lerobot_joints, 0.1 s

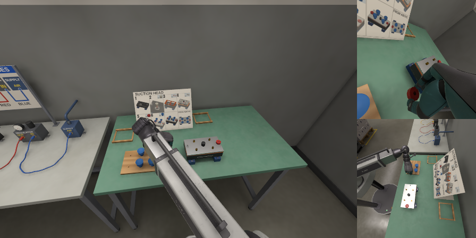R joints -30 95 89 -37 -103 87, 574 183 966, -12 -5 -99, 42 -91 -1, 6, tips 15 27 122, 15 65 122, 7 32 70, -8 29 64, -17 32 56. Torso joints 622. Base. Camera 39 164 1612, 77 -7 -63, -9 -100 0
{"j1.pos": -30.2, "j2.pos": 94.6, "j3.pos": 88.9, "j4.pos": -36.5, "j5.pos": -103.0, "j6.pos": 86.9, "grip.pos": 7, "thumb_x.pos": 15.4, "thumb_y.pos": 27.4, "thumb_z.pos": 121.6, "index_x.pos": 15.3, "index_y.pos": 65.3, "index_z.pos": 122.3, "middle_x.pos": 7.4, "middle_y.pos": 32.1, "middle_z.pos": 69.8, "ring_x.pos": -7.9, "ring_y.pos": 28.9, "ring_z.pos": 64.1, "little_x.pos": -17.0, "little_y.pos": 31.5, "little_z.pos": 56.4, "t1.pos": 621.6, "forward.pos": 0.0, "left.pos": 0.0, "turn_left.pos": 0.0}

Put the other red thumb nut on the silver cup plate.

{"j1.pos": -25.4, "j2.pos": 95.1, "j3.pos": 89.6, "j4.pos": -36.8, "j5.pos": -105.5, "j6.pos": 89.0, "grip.pos": 0, "thumb_x.pos": 16.4, "thumb_y.pos": 38.5, "thumb_z.pos": 118.5, "index_x.pos": 17.1, "index_y.pos": 55.3, "index_z.pos": 120.2, "middle_x.pos": 7.4, "middle_y.pos": 32.0, "middle_z.pos": 69.5, "ring_x.pos": -8.1, "ring_y.pos": 29.1, "ring_z.pos": 62.7, "little_x.pos": -16.5, "little_y.pos": 31.5, "little_z.pos": 57.1, "t1.pos": 621.6, "forward.pos": 0.0, "left.pos": 0.0, "turn_left.pos": 0.0}
